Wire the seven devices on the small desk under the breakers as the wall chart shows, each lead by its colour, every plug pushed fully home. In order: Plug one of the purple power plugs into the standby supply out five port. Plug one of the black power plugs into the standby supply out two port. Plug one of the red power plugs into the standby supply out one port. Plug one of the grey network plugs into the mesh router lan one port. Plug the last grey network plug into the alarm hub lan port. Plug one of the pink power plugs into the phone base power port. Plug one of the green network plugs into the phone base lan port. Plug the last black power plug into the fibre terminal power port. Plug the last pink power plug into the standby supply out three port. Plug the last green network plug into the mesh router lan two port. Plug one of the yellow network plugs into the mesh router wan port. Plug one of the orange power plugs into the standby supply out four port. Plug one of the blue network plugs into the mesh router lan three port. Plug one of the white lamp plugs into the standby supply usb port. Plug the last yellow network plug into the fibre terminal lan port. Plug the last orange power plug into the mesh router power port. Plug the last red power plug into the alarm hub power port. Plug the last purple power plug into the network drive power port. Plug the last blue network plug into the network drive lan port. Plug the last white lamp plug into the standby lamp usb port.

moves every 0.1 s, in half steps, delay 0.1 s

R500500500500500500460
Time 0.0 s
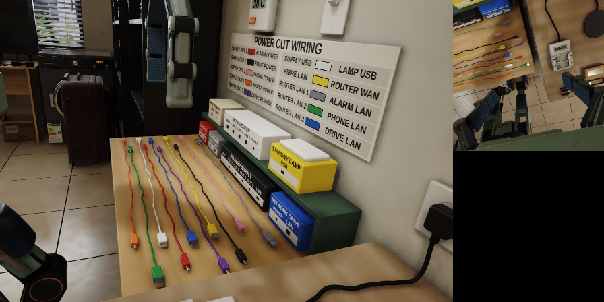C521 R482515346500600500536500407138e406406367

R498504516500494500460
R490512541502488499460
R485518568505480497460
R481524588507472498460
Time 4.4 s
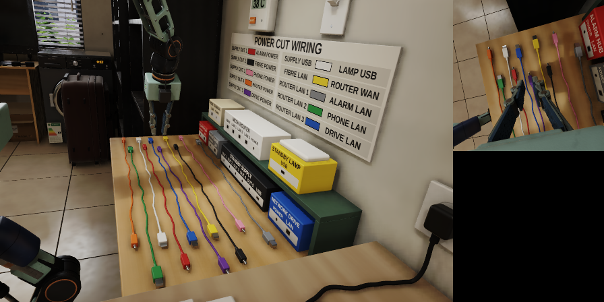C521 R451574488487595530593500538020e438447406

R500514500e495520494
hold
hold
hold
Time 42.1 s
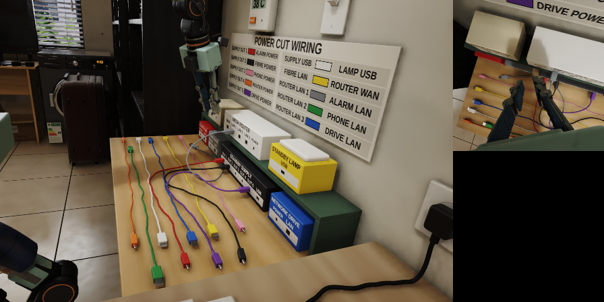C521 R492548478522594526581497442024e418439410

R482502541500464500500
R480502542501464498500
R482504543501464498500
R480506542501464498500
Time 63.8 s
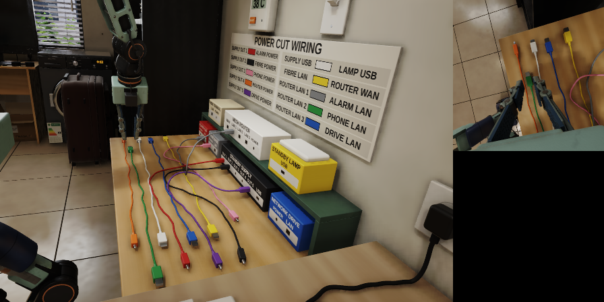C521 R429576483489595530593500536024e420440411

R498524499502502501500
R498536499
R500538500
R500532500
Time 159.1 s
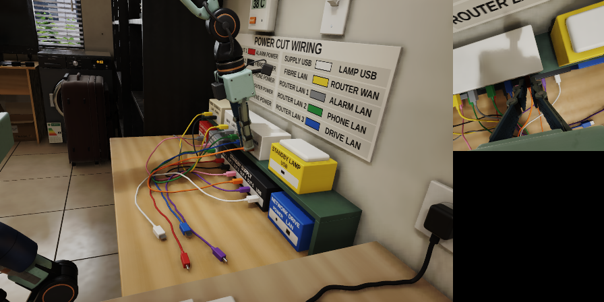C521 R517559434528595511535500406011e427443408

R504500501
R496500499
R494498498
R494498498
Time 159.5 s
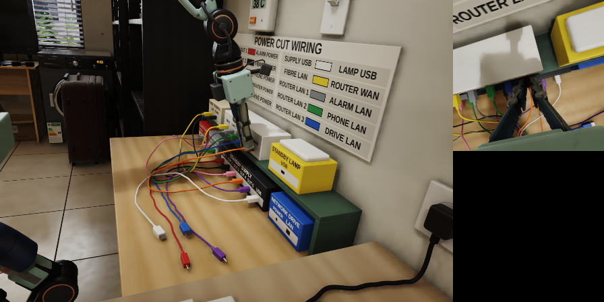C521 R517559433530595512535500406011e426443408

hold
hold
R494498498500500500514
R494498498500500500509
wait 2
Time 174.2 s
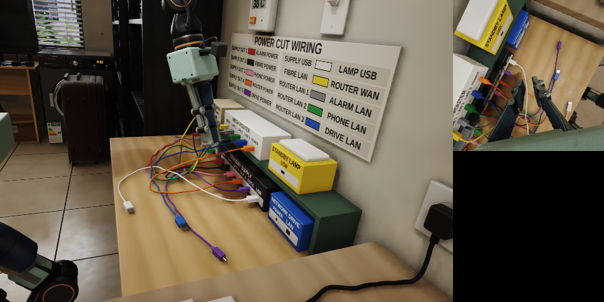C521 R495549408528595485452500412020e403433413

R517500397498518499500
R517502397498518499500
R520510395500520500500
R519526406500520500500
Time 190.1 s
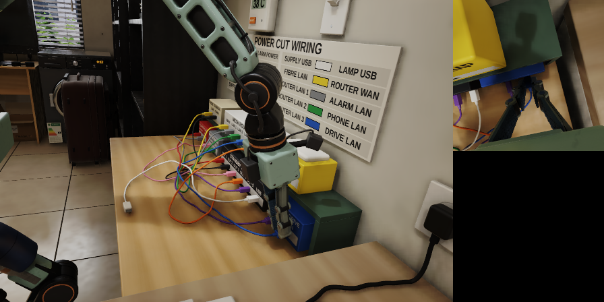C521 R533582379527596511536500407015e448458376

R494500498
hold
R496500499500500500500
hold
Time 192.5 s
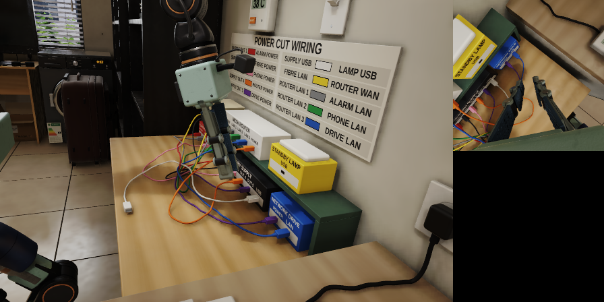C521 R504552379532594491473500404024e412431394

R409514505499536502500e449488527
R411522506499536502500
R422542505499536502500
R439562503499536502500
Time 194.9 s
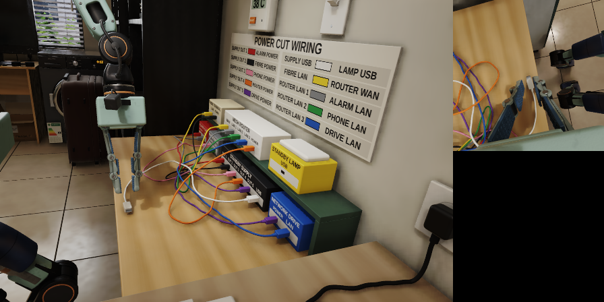C521 R451576400513594470409500459024e391439429

R498510506500496500500
R495520511
R495534509500498500500
R499544504500498500500
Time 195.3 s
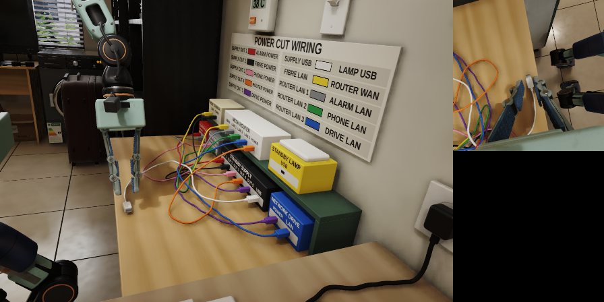C521 R451578401514595470409500458024e392440430

R500536500
R500520500
R500508500
hold
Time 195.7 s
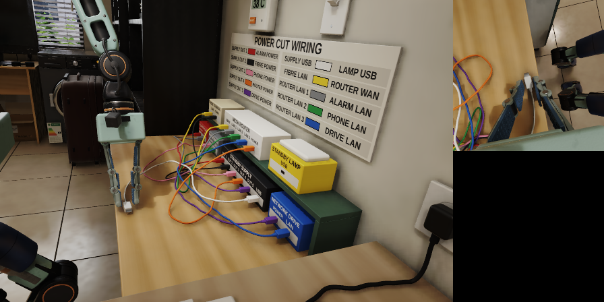C521 R450586402514594470410500457024e398444434

hold
R500500500500500500476
hold
hold
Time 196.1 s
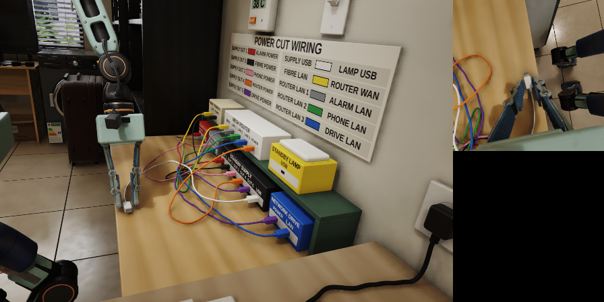C521 R450586402514594470410500457023e398444434

hold
hold
hold
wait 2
R500476500500498500500
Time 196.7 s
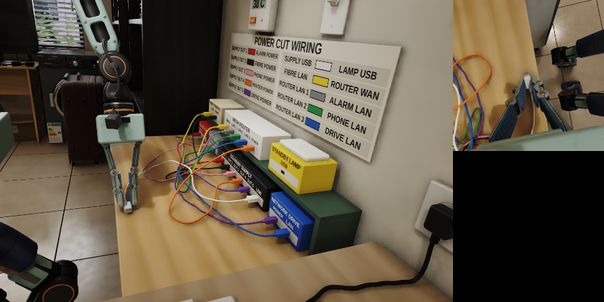C521 R450586402514594470410500457015e398444434

R500448500500494500500
R500426500500482500500
R502414501500470500500
R502408501498466499500
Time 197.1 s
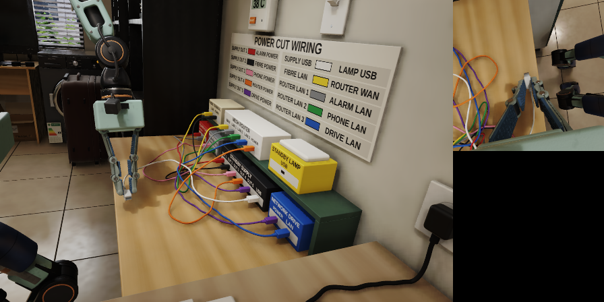C521 R451576402516595472413500451015e390437428

R504410499498464499500
R523418498498464501500
R543428494498464501500
R567452492496464499500
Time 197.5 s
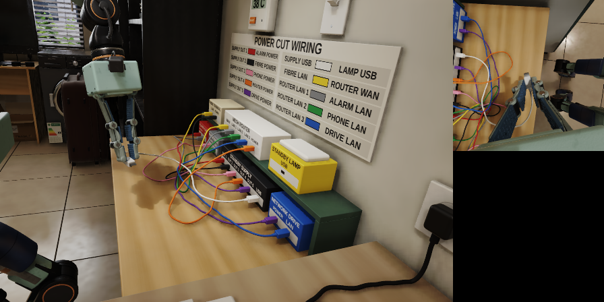C521 R453557402523595478429500429015e378426406

R579474492498464499500
R588488490498466499500e541508522
R588496490501466498500e547514532
R588500492501466498500e555512520
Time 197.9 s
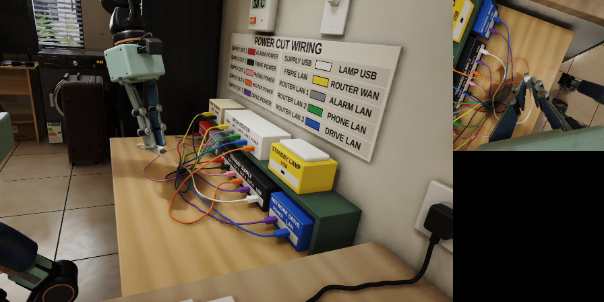C521 R469550400527595483450499413015e385425401

R593500489501464498500
R593498489501464498500
R595498490501464498500
R595498490501464498500
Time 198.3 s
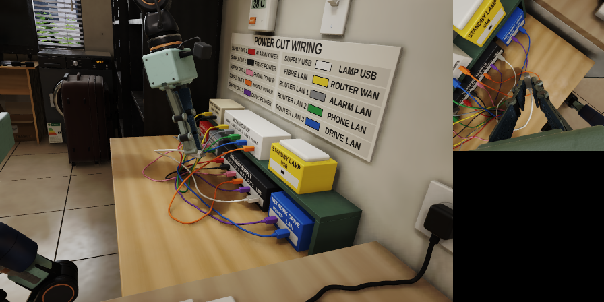C521 R489550398530595491475499403015e399428404

R593500489501462498500
R592504491501462496500
R590512497501464498500
R582522505501464498500
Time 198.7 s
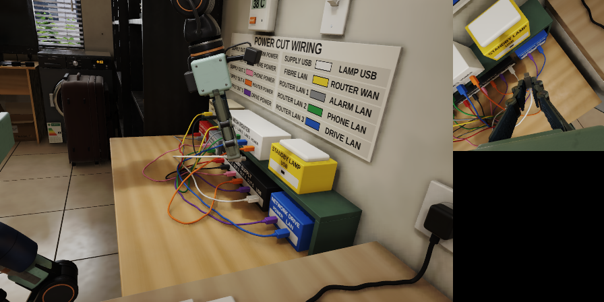C521 R507550396532595499499499400015e415434401

R570532510501464498500
R553532511501468498500
R535528510501474498500
R519516507501484498500
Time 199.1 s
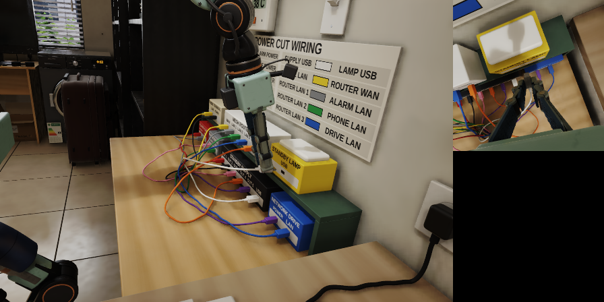C521 R524557397530595508529499404015e430442396

hold
hold
hold
R502500501502498499500
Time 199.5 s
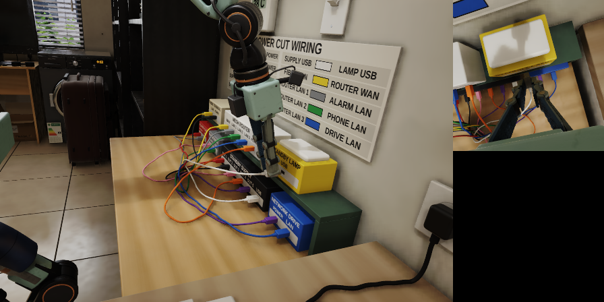C521 R527559398530595511535499406015e433444395

R505500504
R509500505
R511500505
R513502504
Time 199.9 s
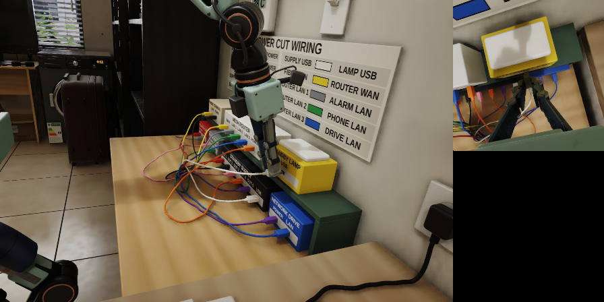C521 R528559399531594512536500407015e433444394

R515500504
R519500507
R521500508
R521500508
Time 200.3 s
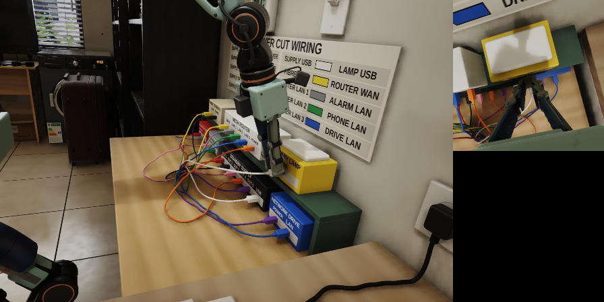C521 R530559399530595512536500407015e435446395

R511500505
R504500501
R496500499
R494500498
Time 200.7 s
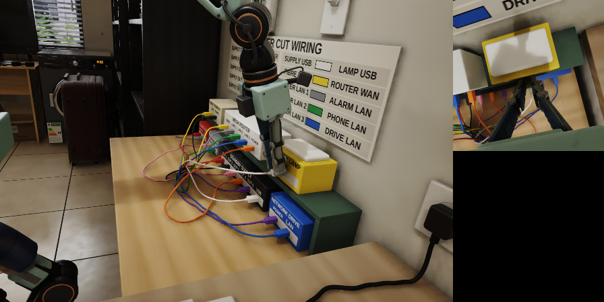C521 R531559400530595512536500407015e435446395

hold
hold
R496500499499500502514
R494500498499500502509
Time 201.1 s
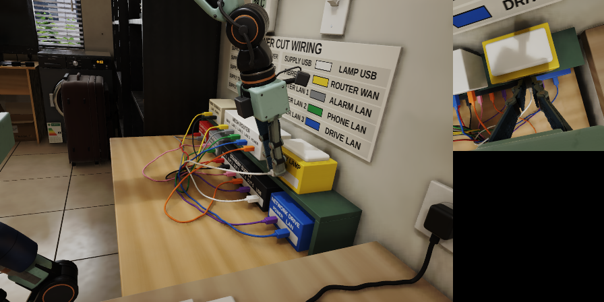C521 R531559400531594512536500407015e435445395

hold
R500500500
R494490498
R483470493
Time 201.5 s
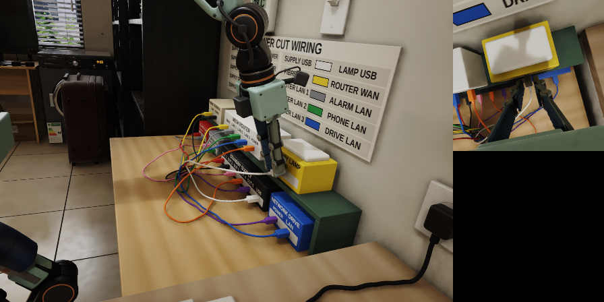C521 R530559399531594512536500407024e435445395

R467452486
R449442481
R438444476500500500536
R433448472
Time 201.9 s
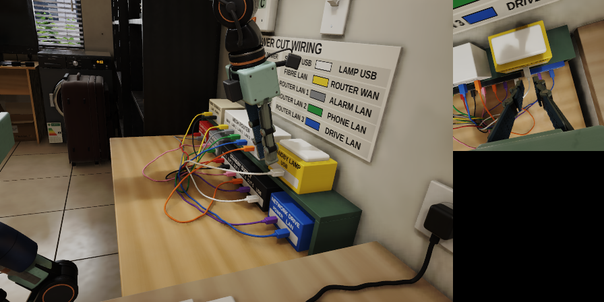C521 R524551397531594512536500407024e426438393

R431456472
R434464475
R445472480
R459480484
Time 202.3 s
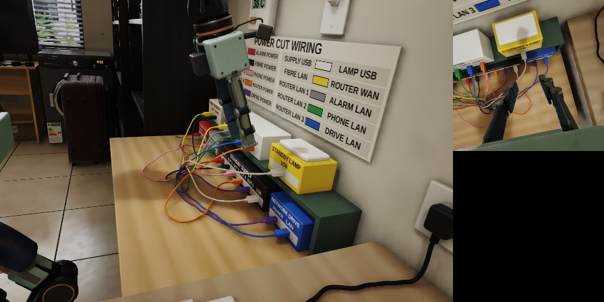C521 R508540391532594512536500407059e410429388

R476488491
R490496497
R498500499
hold
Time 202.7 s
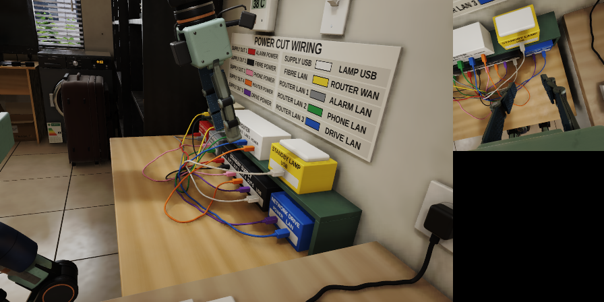C521 R502536389531594512536500407060e404427386

hold
hold
hold
hold
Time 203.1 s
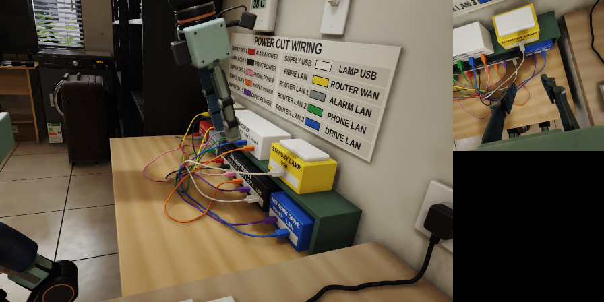C521 R502537389531594512536500407060e404427386

hold
hold
hold
hold
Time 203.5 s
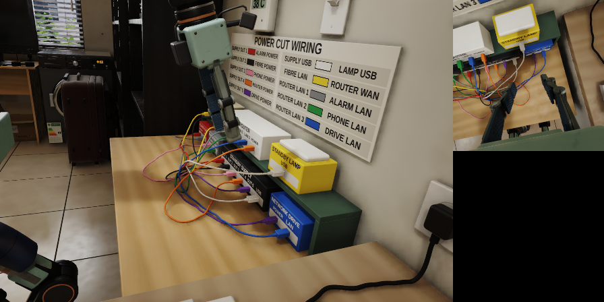C521 R502537389531594512536500407060e404427386

done
